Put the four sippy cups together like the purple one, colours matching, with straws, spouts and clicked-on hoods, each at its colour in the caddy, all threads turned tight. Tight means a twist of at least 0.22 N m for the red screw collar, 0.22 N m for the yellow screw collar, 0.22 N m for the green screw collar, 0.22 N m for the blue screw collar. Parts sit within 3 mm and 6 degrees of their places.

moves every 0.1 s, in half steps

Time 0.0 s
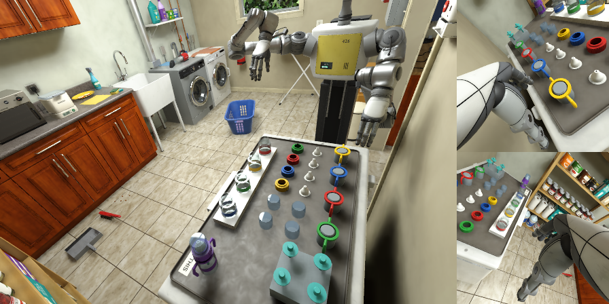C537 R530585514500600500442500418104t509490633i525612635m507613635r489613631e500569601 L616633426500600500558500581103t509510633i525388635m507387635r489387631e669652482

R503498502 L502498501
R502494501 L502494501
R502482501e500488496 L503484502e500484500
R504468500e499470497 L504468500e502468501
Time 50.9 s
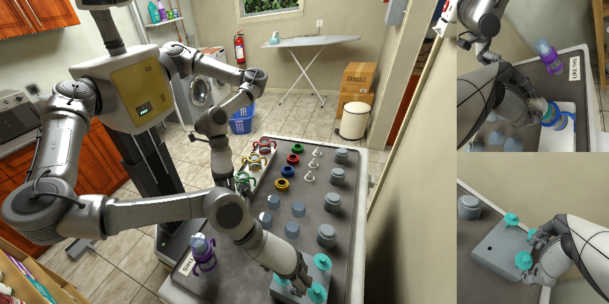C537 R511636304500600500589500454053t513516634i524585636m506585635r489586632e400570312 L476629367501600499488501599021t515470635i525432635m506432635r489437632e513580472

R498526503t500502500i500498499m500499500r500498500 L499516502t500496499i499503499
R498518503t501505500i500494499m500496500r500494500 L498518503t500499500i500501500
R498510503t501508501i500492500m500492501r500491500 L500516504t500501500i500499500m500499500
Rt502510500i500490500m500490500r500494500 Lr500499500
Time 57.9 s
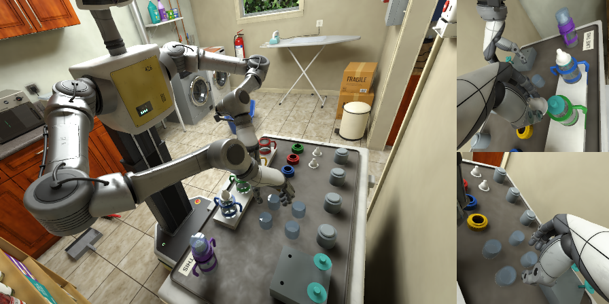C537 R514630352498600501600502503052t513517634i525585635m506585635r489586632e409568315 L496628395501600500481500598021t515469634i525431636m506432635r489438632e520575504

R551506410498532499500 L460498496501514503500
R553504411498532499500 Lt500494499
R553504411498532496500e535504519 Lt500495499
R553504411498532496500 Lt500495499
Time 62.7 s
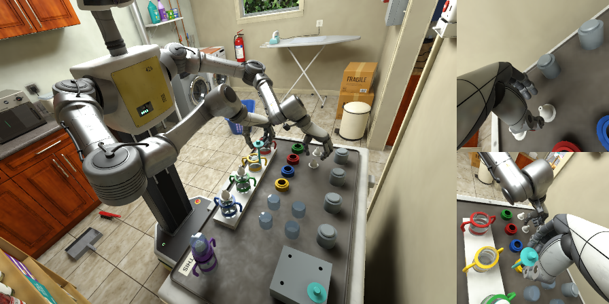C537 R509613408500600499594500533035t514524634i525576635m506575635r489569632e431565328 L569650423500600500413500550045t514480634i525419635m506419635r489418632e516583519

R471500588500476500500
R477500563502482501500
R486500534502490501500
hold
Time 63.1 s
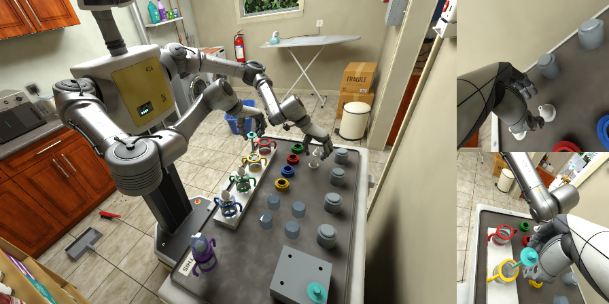C537 R505613423500600499589500545035t514524634i525576635m506575635r489569632e437566334 L569650423500600500414500550045t514480634i525419635m506419635r489418632e516584519

hold
hold
hold
hold
R497496498
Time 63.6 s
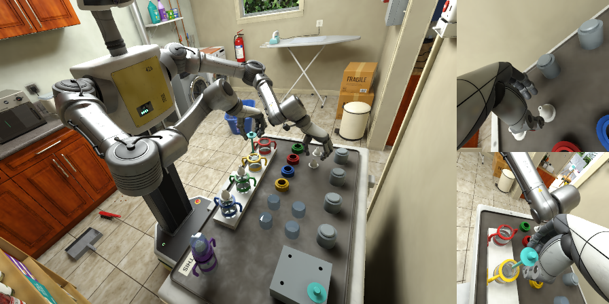C537 R505613423500600500589500545035t514524634i525576635m506575635r489569632e437566334 L569650423500600500414501550045t514480634i525419635m506419635r489418632e516584519

hold
hold
hold
R499526497 L496516500
R499554497 L494534499
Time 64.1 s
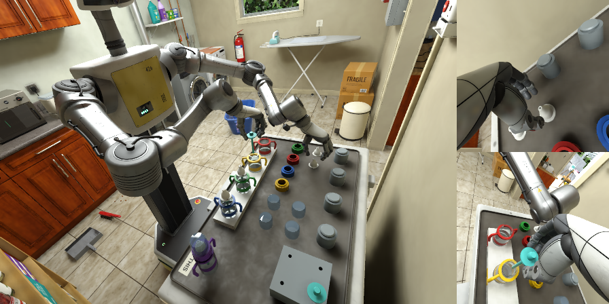C537 R505613422500600500589500545035t514524634i525576635m506575635r489569632e437567334 L569650423500600500414501550045t514480634i525419635m506419635r489418632e516584519

R499578497e487550506 L494546499502500501500
R498586499 L498544499t500499500i500502500m500501500r500502500
R496574500 L498530499t501495500i500505500m500505500r500506500
R496556500t500505500 L496514500t501492500i500508500m500508500r500509500
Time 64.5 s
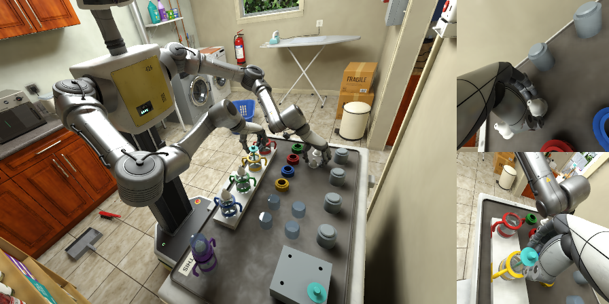C537 R505631422500600500589500545035t514524634i525576635m506575635r489569632e434578335 L569660423500600501414499550041t514478634i525421635m506421635r489421632e514589517

R496534500t500502500i500499500m500499500 Lt502490500i500510500m500510500r500510500
R496518500t500499500i500501500m500501500 L497498501t502490500m500510500r500506500
Rr500501500 Lt500497500i500505500m500505500r500506500
R498500499i500501500m500501500r500502500 Lt500501500i500501500m500500499r500505500
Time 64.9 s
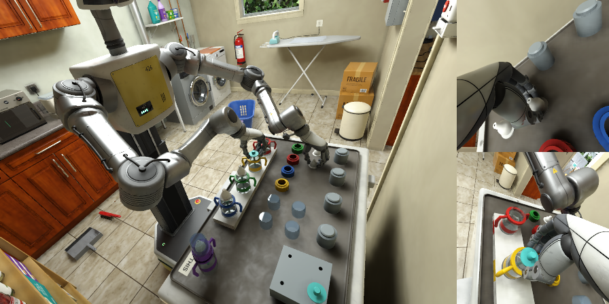C537 R505636422500600500589500545038t514523634i525577635m506576635r489569632e433582336 L569661423500600500414500550023t515470634i525430636m506430636r489431632e514589517

Rt500499500i500501500m500501500r500502500 Lt500496499i500503499m500501499
Rt500497500i500503500m500503500r500504500 L497494501
Rt499493500i500507500m500507500r500508500 L497472501m500502500r500502500
Rt499492500i500509500m500509500r500513500 L494446499500502500500t500496499
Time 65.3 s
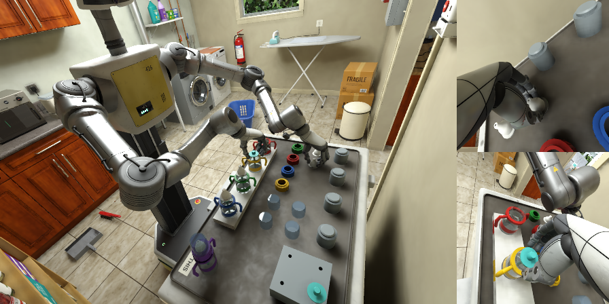C537 R505636422500600500589500545045t513519634i526581636m506580635r489575632e433582336 L569659423500600500414500550023t515469634i525431635m506430635r489435632e514588517

Rt499495500m500507500r500513500 L479424499500510500500t500496499i499503499r499502500e517456518
R497494498i499503500 L457416497500520500500i499504499e517444529
R498472496 L432426500500530500500
R499448490 L409442498500538500500
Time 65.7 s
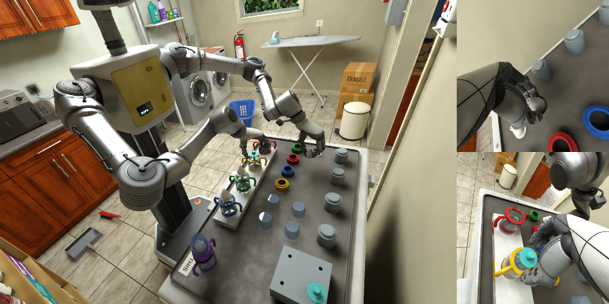C537 R505636422500600500589500545056t513514634i525587636m506587635r489587632e433581336 L563645423501600500419501558021t515469634i525430635m506432635r488436632e517579524

R504440463500504500500 L398454498502542501500
R510444431500510500500e479448459 L398456498502542501500
R514460405502518501500e466456453 L397456495501540503500t500496499m500501500
R516476395500522500500t500502500i500498500m500499500r500498500 L397456495501542503500t500495499i500505499
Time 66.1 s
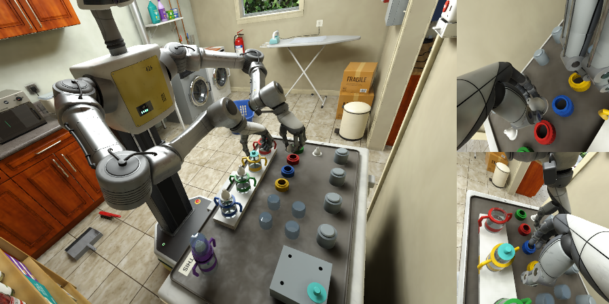C537 R507624409500600500592500539056t513514634i525587636m506587635r489587632e429571328 L541634423501600500442501581021t515469634i525430635m506432635r488437632e517572531

R518490391500524500500t501506500 L396462497501542503500t500495499
R519498394500524500500t500502500i500499500 L393472497501542503500t500495499
R519504394500524500500m500499500 L391484498501542503500t500495499e503480502
R519508394498522499500 L393490497500540500500e504486498
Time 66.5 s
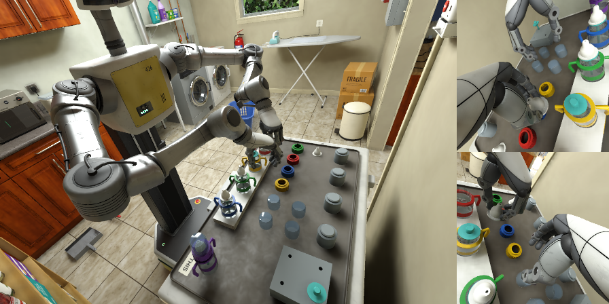C537 R512623387500600501597500523052t513518634i525585636m506586635r489586632e420569321 L519628422501600500468500595021t515469634i526431635m506433635r488437632e517567534

R517510393498524499500 L409494498500534500500
R519510394498524499500 L433498498501528503500
R519510394500524500500 L462500500501516503500
R518510396500522500500e481494488
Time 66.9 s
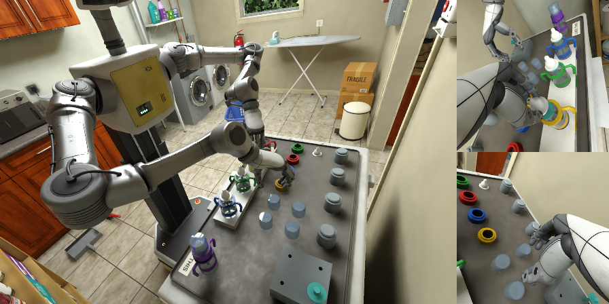C537 R516625364500600500600500506052t513517634i525585636m506585635r489586632e414568317 L505628422501600500487500599021t515469634i526431635m506433635r488437632e517566534

R519510394498524499500e485494491 Lt500496499i499503499
R520508395498524499500e492496495 L497498501
R518510396498524499500e497500498
R518508396499524497500
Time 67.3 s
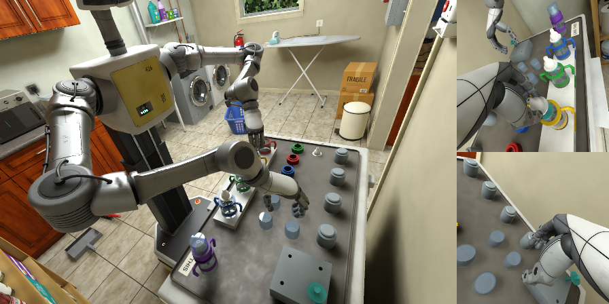C537 R520628341499600501599501489052t513517634i525585636m506585635r489586632e411567315 L505628422500600500487500599021t515469634i525430635m506433635r488437632e517566534

R518510396499524497500
R519510397498522499500
R519510397498522499500
R519508397498524499500
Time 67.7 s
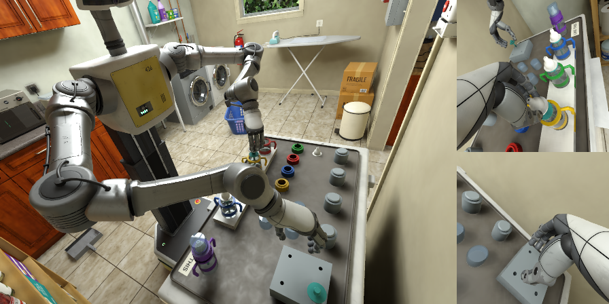C537 R524631319500600501596500472052t513517634i525585636m506585635r489586632e411568316 L505628422500600500487500599021t515469634i525430635m506433635r488437632e517566534

R518508396498524499500
R517508400498522499500e535498519
R516508418498520499500
R511504441498516499500
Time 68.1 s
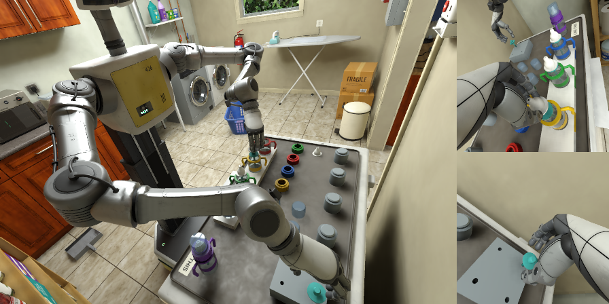C537 R528633300500600501591501458052t513517634i525585636m506585635r489586632e417568318 L505628422500600500487500599021t515469634i525430635m506433635r488437632e517566534

R506502471
hold
hold
R495498504498502499500 L497498501
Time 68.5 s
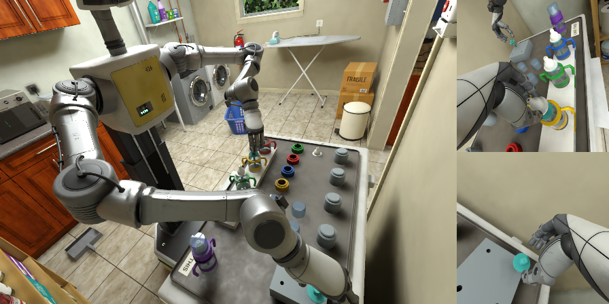C537 R529633294500600501589500454052t513517634i525585636m506585635r489586632e419568320 L505628422500600500487500599021t515469634i525430635m506433635r488437632e517566534

R496498502
hold
hold
hold
R498498503
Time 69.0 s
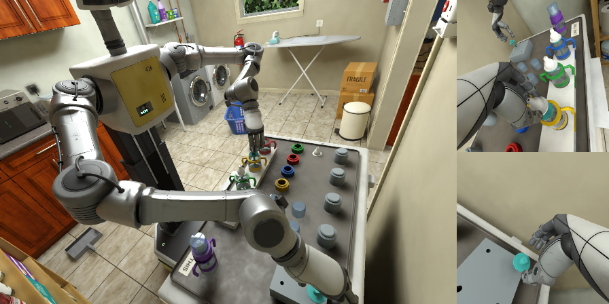C537 R529634294500600500588500453052t513517634i525585636m506585635r489586632e419568320 L505628422500600500487500599021t515469634i525430635m506433635r488437632e517566534

R500498504
hold
hold
hold
R494510501499500502500 L499506502498502496500
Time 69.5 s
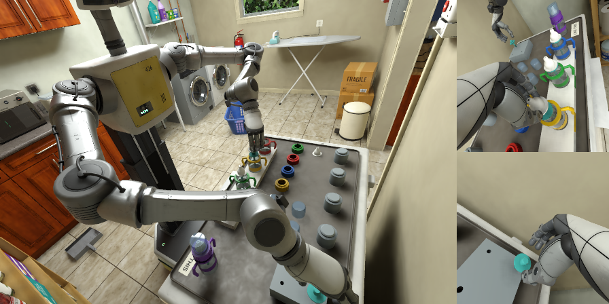C537 R529634294500600500588500453052t513517634i525585636m506585635r489586632e419568320 L505628422500600500487500599021t515469634i525430635m506433635r488437632e517566534

R493522503 L501514503494502494500
R495530504 L501518503
R496528502t500502500i500498500m500499500r500498500 L499518502t500497500
R496522502t501505500i500495500m500495500r500494500 L497518501t500499500i500501500
